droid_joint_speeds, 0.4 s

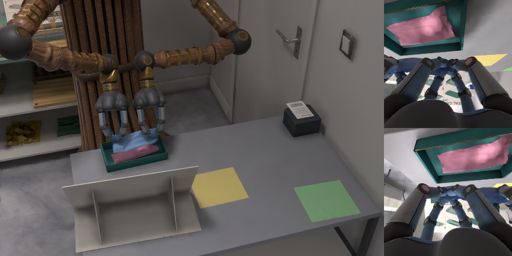R joints 37 95 -136 142 29 -86 97, 508 -221 112, 54 -21 -82, 79 45 41, 7, tips 0 -13 176, 11 -1 175, -1 13 176, -13 0 174. L joints 28 59 -106 124 22 -88 32, 559 -88 111, 53 -20 -82, -29 87 -40, 6, tips 0 13 177, 11 1 178, -1 -13 178, -11 -1 177. Torso joints 349. Base. Camera 1887 -675 1296, -68 39 -62, 50 86 -1

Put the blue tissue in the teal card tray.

[0.04, -0.01, 0.00, 0.00, -0.03, 0.01, -0.03, 1.00, 0.000, 0.000, 0.000, 0.000, 0.000, 0.000, 0.000, 0.000, 0.000, 0.000, 0.000, 0.000, -0.03, -0.01, 0.01, -0.02, 0.00, 0.00, 0.00, 1.00, 0.000, 0.000, 0.000, 0.000, 0.000, 0.000, 0.000, 0.000, 0.000, 0.000, 0.000, 0.000, -0.001, 0.000, 0.000, 0.000]
